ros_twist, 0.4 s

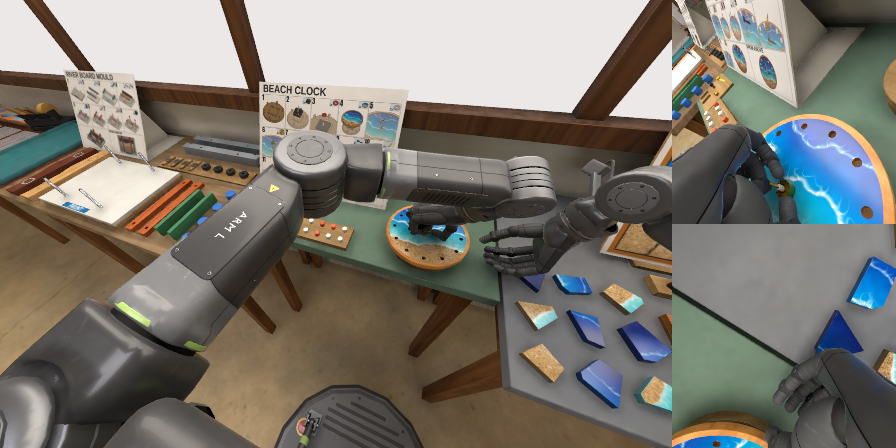R 538 -149 830, 6 83 -56, -4 -55 -83, 21, tips 15 29 124, 21 65 126, 4 65 126, -12 65 122, -27 67 109. L 534 -17 827, 0 0 -100, -30 -95 0, 9, tips 17 -30 106, 18 -65 108, 6 -43 74, -10 -41 66, -21 -39 59. Base. Camera 159 29 1253, 59 29 -75, 37 -93 -7

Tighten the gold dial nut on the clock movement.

right_twist: {linear: {x: 0.000, y: 0.000, z: 0.000}, angular: {x: 0.00, y: 0.00, z: 0.00}}
right_gripper: {position: 0.021}
right_thumb: {thumb_x: 0.000, thumb_y: 0.000, thumb_z: 0.000}
right_index: {index_x: 0.000, index_y: 0.000, index_z: 0.000}
right_middle: {middle_x: 0.000, middle_y: 0.000, middle_z: 0.000}
right_ring: {ring_x: 0.000, ring_y: 0.000, ring_z: 0.000}
right_little: {little_x: 0.000, little_y: 0.000, little_z: 0.000}
left_twist: {linear: {x: -0.003, y: -0.003, z: 0.002}, angular: {x: 0.00, y: 0.00, z: 0.53}}
left_gripper: {position: 0.009}
left_thumb: {thumb_x: 0.000, thumb_y: 0.000, thumb_z: 0.000}
left_index: {index_x: 0.000, index_y: 0.000, index_z: 0.000}
left_middle: {middle_x: 0.000, middle_y: 0.000, middle_z: 0.000}
left_ring: {ring_x: 0.000, ring_y: 0.000, ring_z: 0.000}
left_little: {little_x: 0.000, little_y: 0.000, little_z: 0.000}
cmd_vel: {linear: {x: 0.000, y: 0.000}, angular: {z: 0.000}}
